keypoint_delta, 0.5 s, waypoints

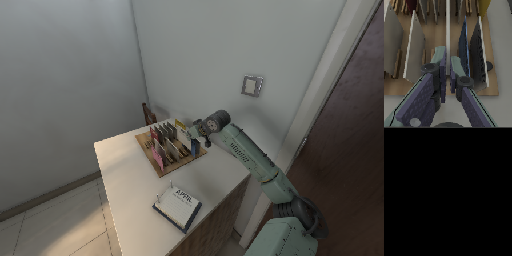R -12 376 569, -44 66 61, 81 0 59, 3. Base. Camera 553, 0 50 86, 100 0 0

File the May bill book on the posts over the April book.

R499445500502498503494498497 B500500500
